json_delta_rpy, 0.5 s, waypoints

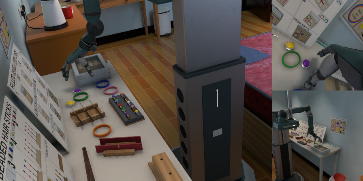R 187 496 72, 0 1 -100, 28 96 1, 96, tips 15 -12 123, 21 103 125, 4 106 126. Base. Camera -1072 562 615, 85 -22 -47, -31 -94 -14

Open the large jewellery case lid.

{"arm": {"position": {"x": 22.3, "y": -34.3, "z": 15.9}, "rotation": {"roll": 5.7, "pitch": -1.6, "yaw": -3.6}, "grip": 0.77, "thumb": {"thumb_x": 0.0, "thumb_y": 17.0, "thumb_z": 1.0}, "index": {"index_x": 0.0, "index_y": -10.0, "index_z": 0.0}, "middle": {"middle_x": 0.0, "middle_y": -12.0, "middle_z": -0.2}}, "base": {"forward": -0.2, "left": 0.0, "turn_left": 0.0}}
